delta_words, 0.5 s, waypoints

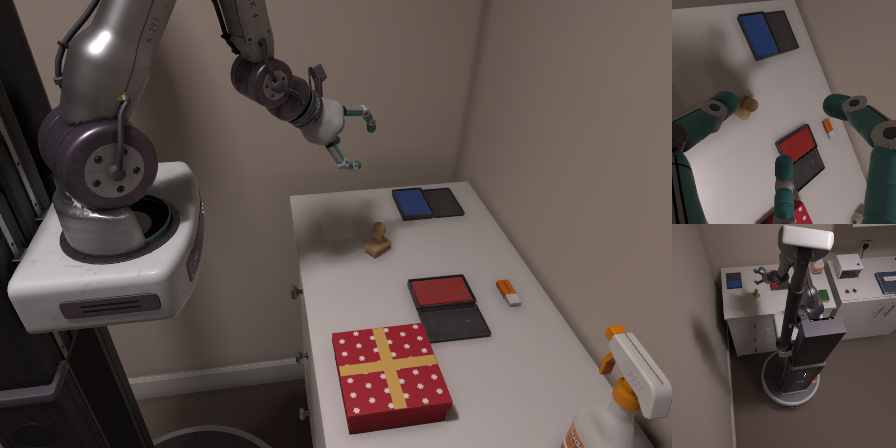R 31 393 764, 57 67 48, 74 -15 -66, 65, tips 0 -42 123, 33 19 123, -33 19 123. Camera 1456, 0 59 81, 100 0 0

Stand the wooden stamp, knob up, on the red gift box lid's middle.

R right 2 down 110 near 1 tipnear 6 ccw 10 tipright 11 close 27t500515498i483491497m517491497
